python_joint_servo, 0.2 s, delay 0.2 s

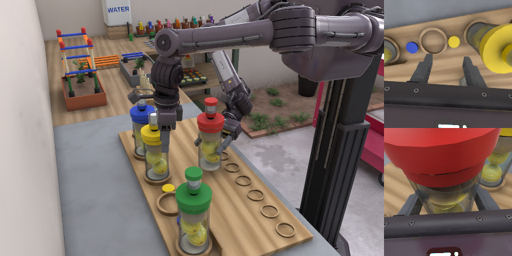R joints 64 26 -127 107 44 -44 -118, 463 72 129, 75 54 -38, 58 -81 0, 77. L joints 101 19 -113 65 -73 15 -51, 620 144 215, 8 -2 -100, -14 -99 1, 51. Torso joints 805. Base. Camera 765 952 727, -24 -84 -49, -96 27 -1
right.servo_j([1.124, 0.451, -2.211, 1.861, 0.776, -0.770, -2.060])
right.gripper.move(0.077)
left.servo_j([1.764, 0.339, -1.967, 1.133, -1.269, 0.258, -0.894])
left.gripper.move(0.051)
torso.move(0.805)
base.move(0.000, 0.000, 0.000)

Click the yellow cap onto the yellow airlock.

right.servo_j([1.126, 0.453, -2.212, 1.868, 0.781, -0.772, -2.066])
right.gripper.move(0.060)
left.servo_j([1.666, 0.229, -2.042, 0.884, -1.287, 0.422, -0.302])
